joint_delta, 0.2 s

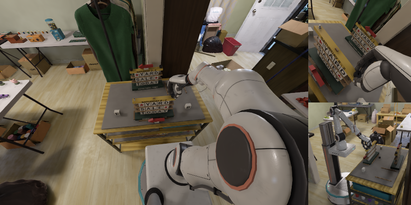R joints 20 -15 134 28 46 -81, 477 -39 253, -1 1 -100, 92 38 -1, 22, tips 21 45 176, 33 88 177, 9 88 177, -14 58 81, -31 59 74. Torso joints 540. Base. Head -6 53. Camera 14 148 798, 60 -6 -80, -11 -99 0

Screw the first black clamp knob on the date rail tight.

R462461532441407716485t501513497i499494498m500495498r499502499l500501499 B500500500
